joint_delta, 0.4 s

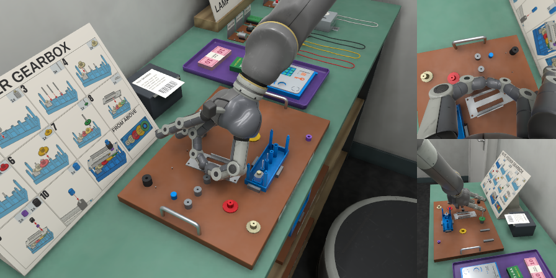R joints -20 32 32 112 16 11 28, 439 523 63, 13 58 -81, 99 -11 8, 0, tips 0 -13 157, 30 119 162, 0 9 159, -30 119 162. Torso joints 674. Camera 82 857 624, 51 -50 -70, -73 -68 -5

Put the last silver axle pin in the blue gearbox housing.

R605414585561517555449500t500502498i500487508m500495497r500487509
